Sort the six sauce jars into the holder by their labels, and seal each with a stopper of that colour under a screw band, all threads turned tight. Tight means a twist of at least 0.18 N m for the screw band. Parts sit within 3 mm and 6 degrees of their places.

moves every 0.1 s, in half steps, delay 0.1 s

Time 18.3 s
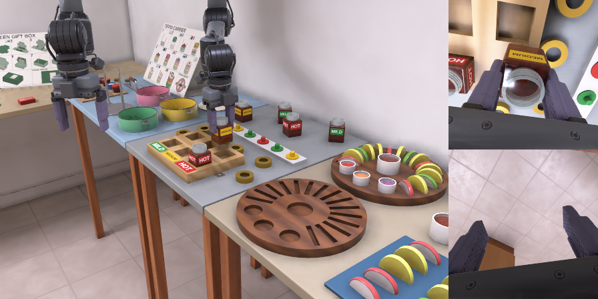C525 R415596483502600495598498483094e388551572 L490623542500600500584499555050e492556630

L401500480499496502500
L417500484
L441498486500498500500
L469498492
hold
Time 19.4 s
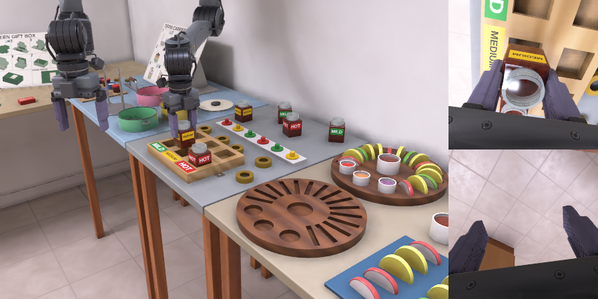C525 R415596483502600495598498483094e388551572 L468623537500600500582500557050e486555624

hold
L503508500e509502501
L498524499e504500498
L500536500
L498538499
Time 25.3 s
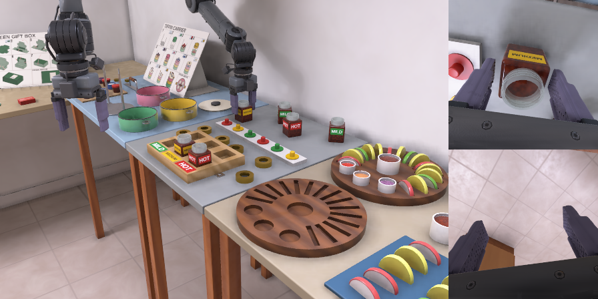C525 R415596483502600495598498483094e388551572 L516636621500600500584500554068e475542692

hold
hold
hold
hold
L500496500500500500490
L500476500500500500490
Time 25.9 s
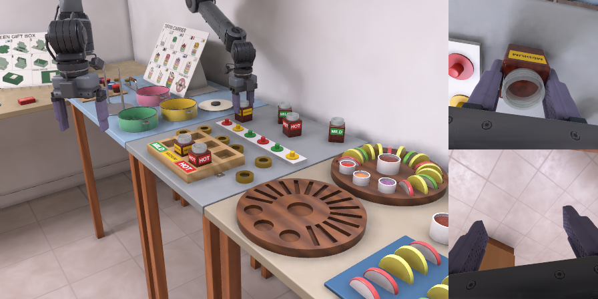C525 R415596483502600495598498483094e388551572 L516636621500600500584500554050e475542692

L500454497500500500490
L495444486
L488446469
L476460441
L467476419
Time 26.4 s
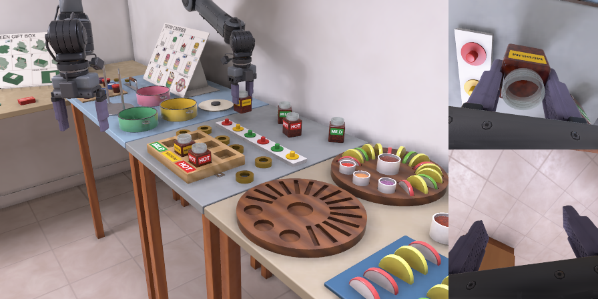C525 R415596483502600495598498483094e388551572 L513624617500600500584500554050e475542692

L463488409500498500500
L462498406
L461500405
L461500405
L461500407
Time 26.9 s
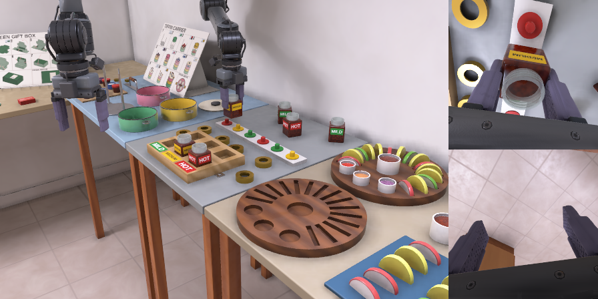C525 R415596483502600495598498483094e388551572 L503622591500600501583499555050e492552677

L459500406499498502500
L461500405
L462500406
L461500407
L461500410
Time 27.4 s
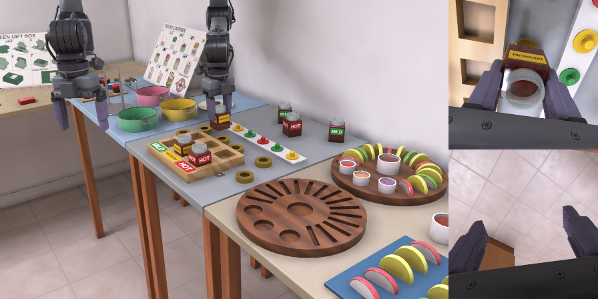C525 R415596483502600495598498483094e388551572 L492623565500600500583500556050e495558652

L468500425
L477500444
L488498472
L496498492
hold
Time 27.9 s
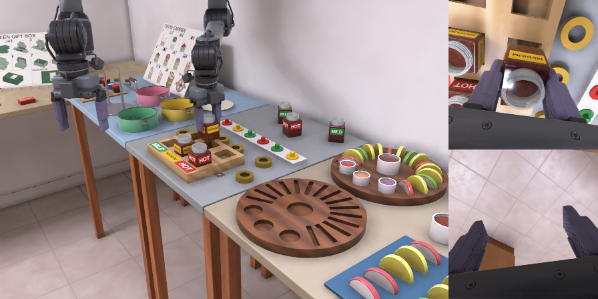C525 R415596483502600495598498483094e388551572 L486623550500600500583500556050e494558639

L500498500
hold
hold
L500516500500498500500
L501532498
L500538500
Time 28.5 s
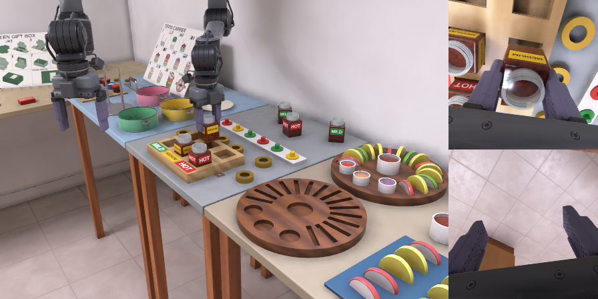C525 R415596483502600495598498483094e388551572 L486626550500600500582500557050e494558639

L500536500
L500530500
L500520500
L500510500
hold
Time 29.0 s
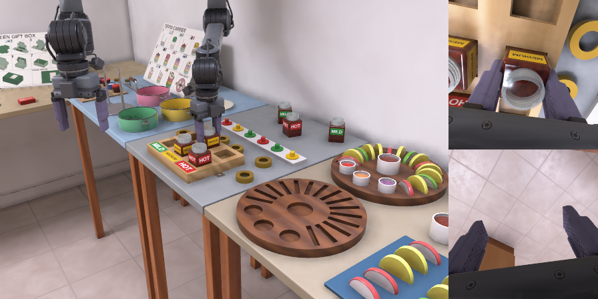C525 R415596483502600495598498483094e388551572 L486634550500600500582500557050e494558637

hold
L500502500500500500518
hold
hold
hold
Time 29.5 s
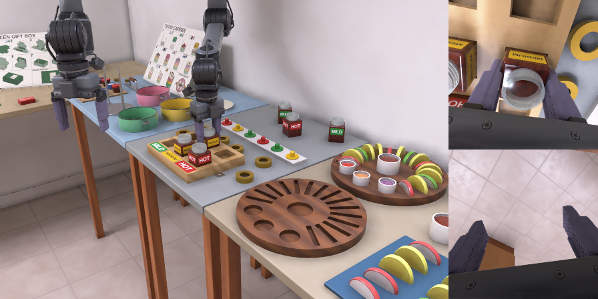C525 R415596483502600495598498483094e388551572 L486634550500600500582500557050e494558637

hold
hold
L500484500
L500460500
L506434502
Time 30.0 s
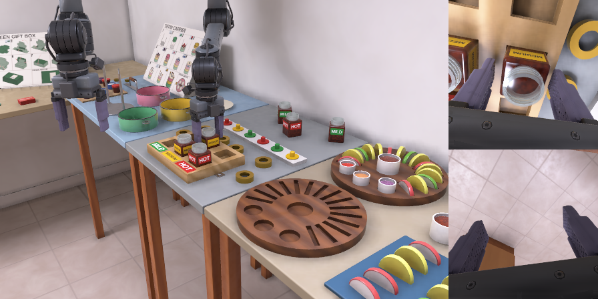C525 R415596483502600495598498483094e388551572 L486630549500600500582500557068e494558638

L511414505500502500500
L529416514500506500500
L554438527500508500500
L578470539501508498500
L591496544503510500500
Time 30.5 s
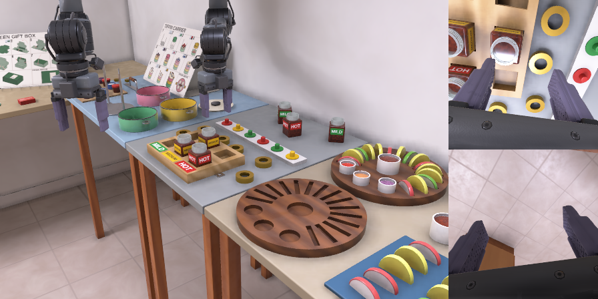C525 R415596483502600495598497483094e388551572 L497612555500600500585500552068e495558646

L596512545502510501500
L595518547500510500500
L595520547500510500500
L596520545500508500500
L596520545500508497500
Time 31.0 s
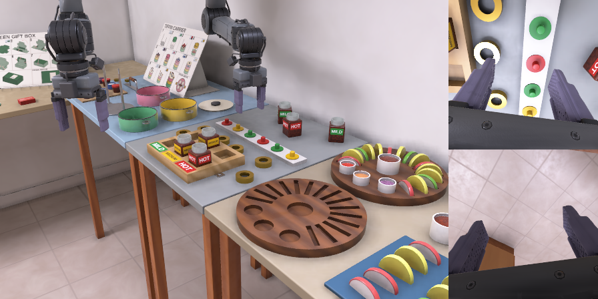C525 R415596483502600495598497483094e388551572 L524617568499600500590501544068e491558652

L595518547500510497500
L595518547500510500500
L596518545500510500500
L587516541501508498500
L568514532501506498500
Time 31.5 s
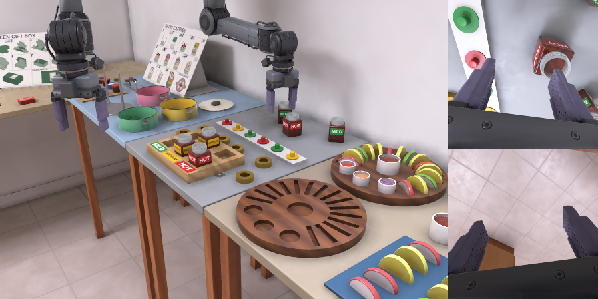C525 R415596483502600495598497483094e388551572 L550622581500600500593500536068e492558649

L545508520
L519504509
hold
L500500500
hold
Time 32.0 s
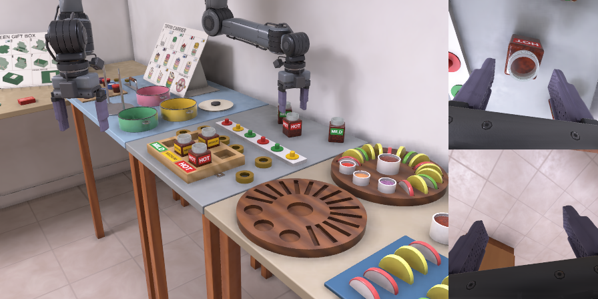C525 R415596483502600495598498483094e388551572 L556623583500600500594500534068e494558648

L500510500500502500500
L500528500500504500500
L500540500500504500500
L500546500
L498542499
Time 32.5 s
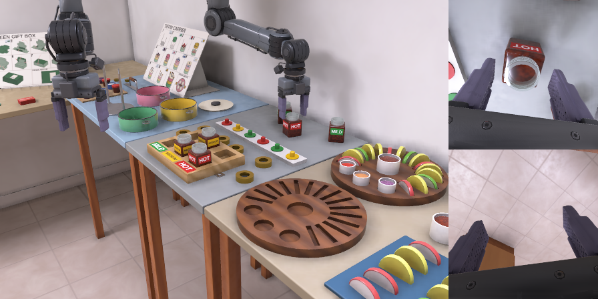C525 R415596483502600495598498483094e388551572 L556631583500600500595500532068e497558649

L500532500e518500506
L500520500
hold
L500502500
L500500500500500500470
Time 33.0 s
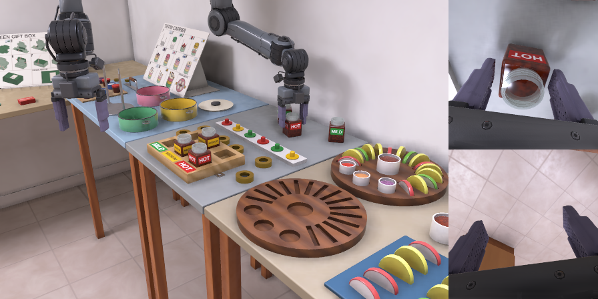C525 R415596483502600495598498483094e388551572 L556636583500600500595500532068e499558649

hold
hold
hold
hold
hold
L500496500500500500490
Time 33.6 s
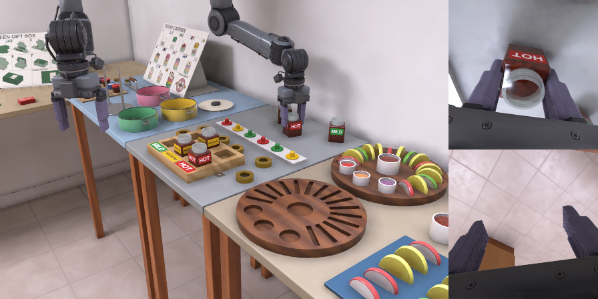C525 R415596483502600495598498483094e388551572 L556636583500600500595500532050e499558649

L500476500500500500490
L500456497
L491454489
L475458477500498500500
L453468459500494500500
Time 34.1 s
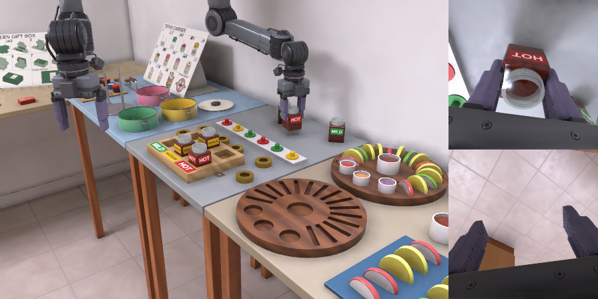C525 R415596483502600495598498483094e388551572 L554628582500600500595500532050e496558649

L434480442500490500500
L425488433500490500500
L425490430500490500500
L425490430500490500500
L423492432499490502500
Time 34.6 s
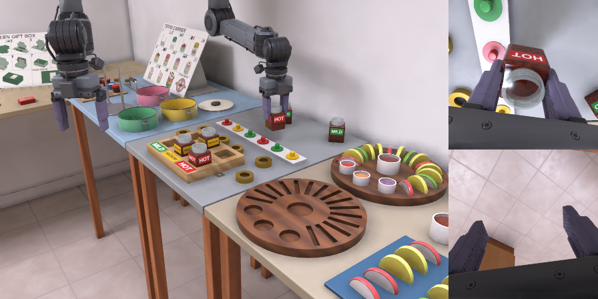C525 R415596483502600495598498483094e388551572 L535623565500600501591499541050e497558645

L422492434499490502500
L422492431500490500500
L422490431500490500500
L423490432499490502500
L423494432499490502500
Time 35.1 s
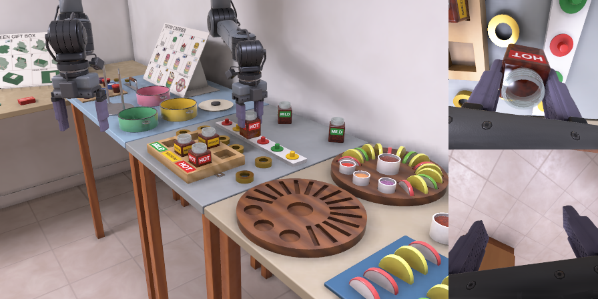C525 R415596483502600495598498483094e388551572 L513621546500600501587500550050e497557633

L427500434498490499500
L443506449498492499500
L462514467500494500500
L482510484
hold
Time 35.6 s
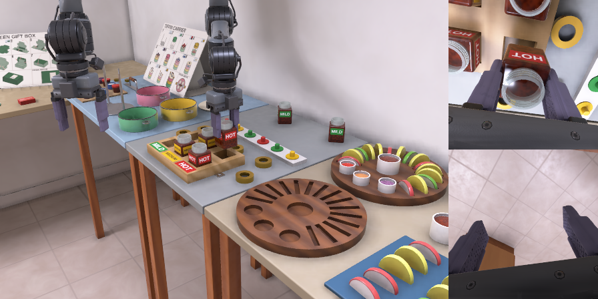C525 R415596483502600495598498483094e388551572 L498623532500600500583499556050e495555621

hold
hold
L500516500
L501534498500498500500
L500540500
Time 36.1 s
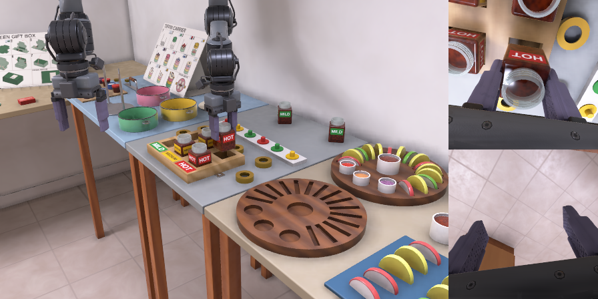C525 R415596483502600495598498483094e388551572 L498626532500600500583500556050e495554621

L500536500
L500530500
L501522498
hold
hold
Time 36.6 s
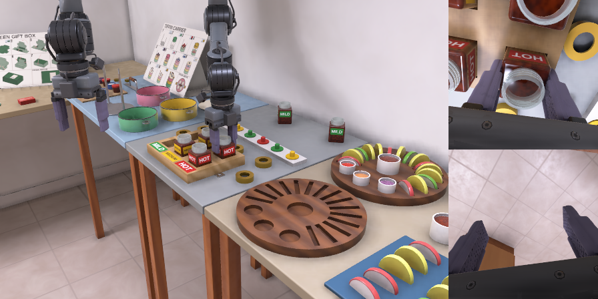C525 R415596483502600495598498483094e388551572 L498634532500600500582500557050e495554619

L500502503500500500500
hold
L500504503500500500518
hold
hold
hold
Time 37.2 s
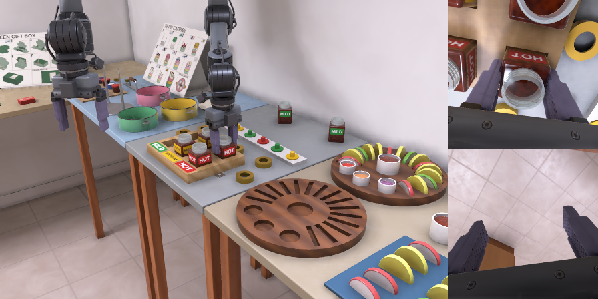C525 R415596483502600495598498483094e388551572 L498635532500600500582500557066e495554619

hold
hold
L500496500
L500474500
L501448498
L507422500500496500500
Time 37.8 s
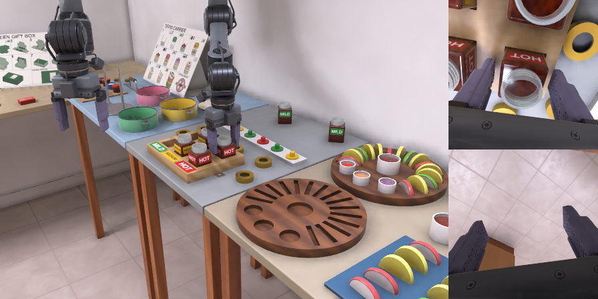C525 R415596483502600495598498483094e388551572 L498631532500600500582500557068e495554621

L517410507500490500500
L541426518500484500500
L567448527502482501500
L586476535503480500500
L595500537501480498500
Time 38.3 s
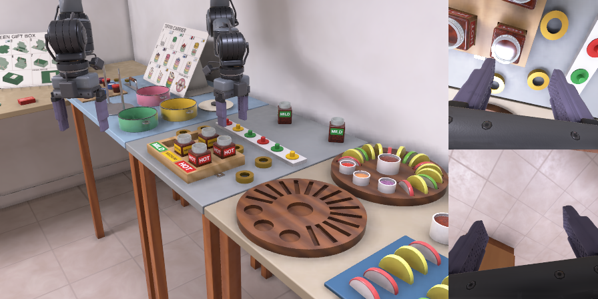C525 R415596483502600495598497483094e388551572 L509612537500600500575500567068e498556627

L598512539500480500500
L598514539500478500500
L598514539500478500500
L596514538500480500500
L595514539501480498500
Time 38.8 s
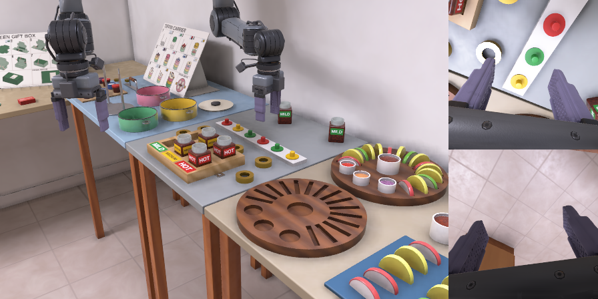C525 R415596483502600495598497483094e388551572 L536615548499600500559501580068e502557631

L598514539501480498500
L598516539500480500500
L598514539498480499500
L596514538500478497500
L596514538501478498500
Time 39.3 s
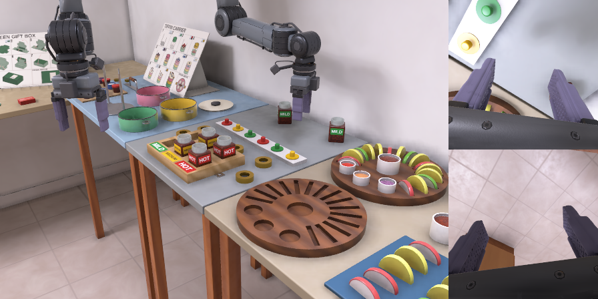C525 R415596483502600495598497483094e388551572 L563619559500600500542500591068e508555629

L598514539500480500500
L593512538500482500500
L578510532501484498500
L558508522501486498500
L531506512
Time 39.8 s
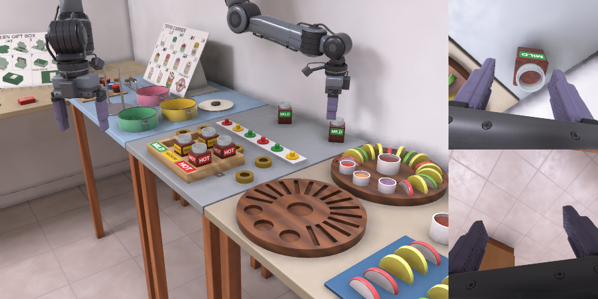C525 R415596483502600495598497483094e388551572 L588623568500600500526500597068e520552625

L509502504
hold
hold
L498518499
L498538499
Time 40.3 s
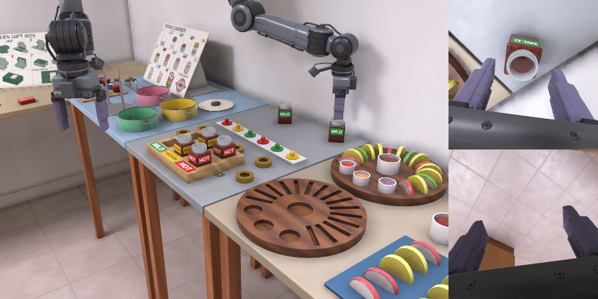C525 R415596483502600495598498483094e388551572 L590624569500600500524500597068e521551624

L498546499
L500546500
L500538500
L500526500
L500512500
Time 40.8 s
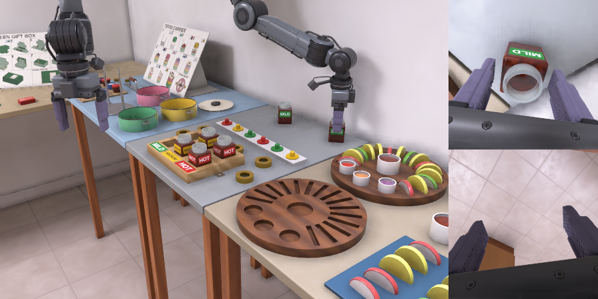C525 R415596483502600495598498483094e388551572 L590635569500600500524500597068e523550622

hold
hold
L500500500500500500470
hold
hold
hold
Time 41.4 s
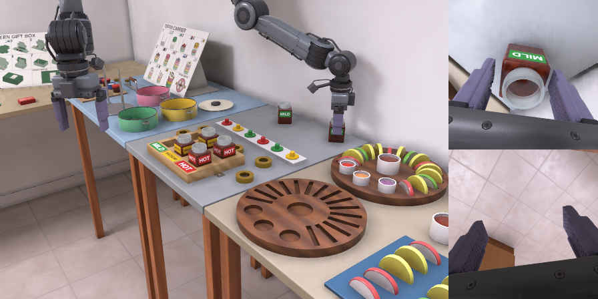C525 R415596483502600495598498483094e388551572 L590636569500600500524500597057e523549622

hold
hold
L500488500500500500490
L500466500500500500490
L493452500
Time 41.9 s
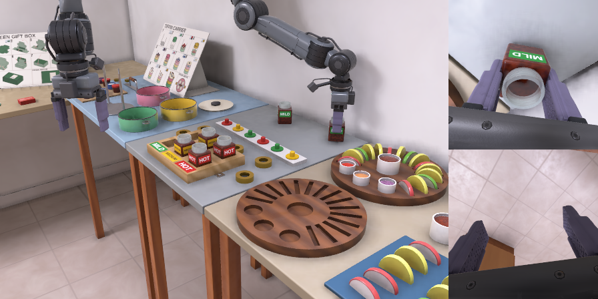C525 R415596483502600495598498483094e388551572 L590633569500600500524500597050e522550623

L478450496500504500500
L452460495500508500500
L424468492500510500500
L404476489499514502500
L399480489499516502500
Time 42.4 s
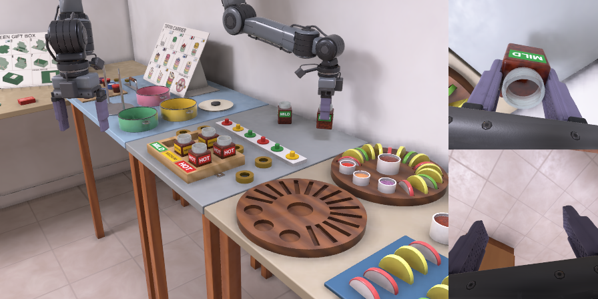C525 R415596483502600495598498483094e388551572 L574622568500600500532500595050e510555631

L401482490500514500500
L399484489500514500500
L398484488502514501500
L399482489502514501500
L401482490500514500500
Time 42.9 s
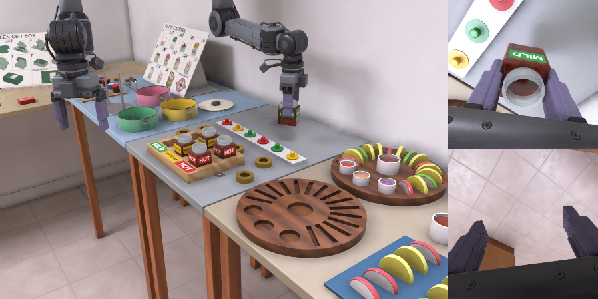C525 R415596483502600495598498483094e388551572 L545617565500600500545499589050e499558642

L399482489499516502500
L399482489499516502500
L399482489500514500500
L400482491500514500500
L399482489500514500500
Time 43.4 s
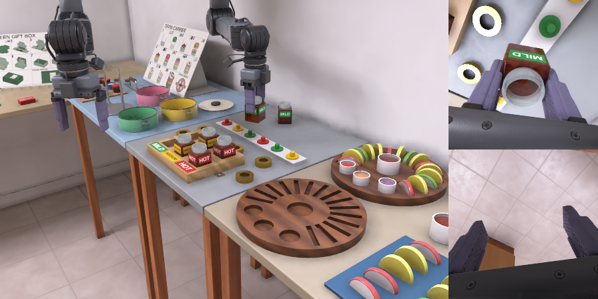C525 R415596483502600495598498483094e388551572 L517613562501600500557500582050e496558650

L399482489502514501500
L401482487500514503500
L399482489499516502500
L399482489500516500500
L399482489500514500500
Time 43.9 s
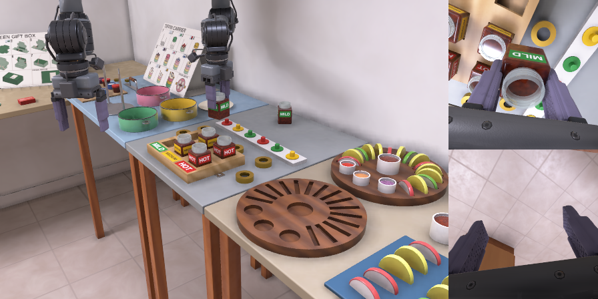C525 R415596484502600495598498483094e388551572 L489608559500600500568500573050e498558648

L399482489500514500500
L399490489500514500500
L402504488499514502500
L415530490500514503500
L436560493502514501500
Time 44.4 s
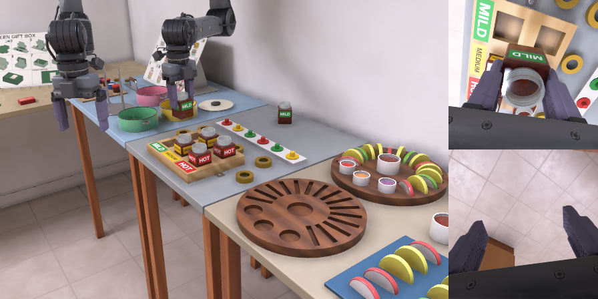C525 R415596483502600495598498483094e388551572 L462609556500600500578500563050e495558640

L461572496500514500500
L482566497499510502500
L496546499499506502500
L500520500
hold
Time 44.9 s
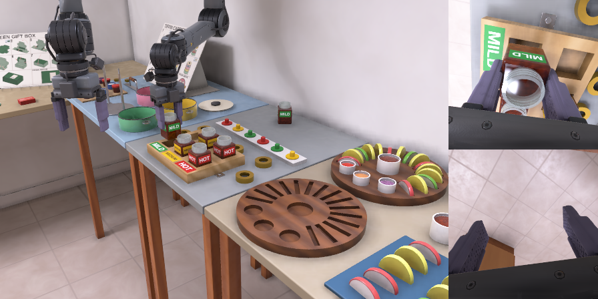C525 R415596483502600495598498483094e388551572 L456624555500600500582500557050e490558638

hold
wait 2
L501514498
L501530498
L501536498
L498534499
